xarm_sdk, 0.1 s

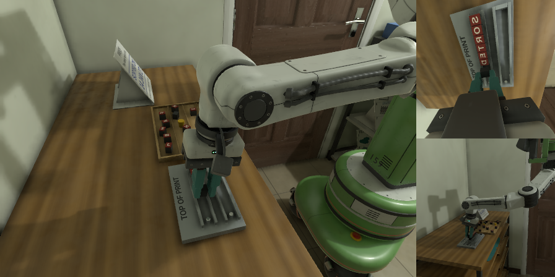R 812 319 61, 15 1 -99, -99 -7 -15, 19. Base. Camera 863 634 412, -15 -79 -59, -98 18 0
arm.set_servo_cartesian([812.0, 318.9, 61.0, -171.1, 0.1, -85.9])
arm.set_gripper_position(170)
base.move(0.0, 0.0, 0.0)

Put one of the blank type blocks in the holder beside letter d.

arm.set_servo_cartesian([811.6, 318.5, 48.9, -171.1, 0.2, -85.8])
arm.set_gripper_position(116)
